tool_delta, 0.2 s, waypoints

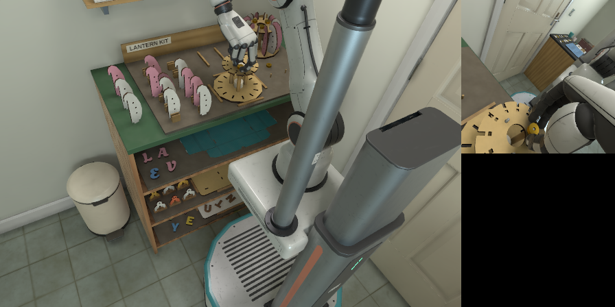R 84 690 1050, 0 100 0, 74 0 -67, 20, tips 20 44 177, 34 86 178, 9 85 177, -15 60 79, -31 59 72. Base. Camera 1699, 5 75 65, 100 -7 0

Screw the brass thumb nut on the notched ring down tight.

R499500498500499477505t500497499i500504500m500504500r500500500l501499500 B500500500
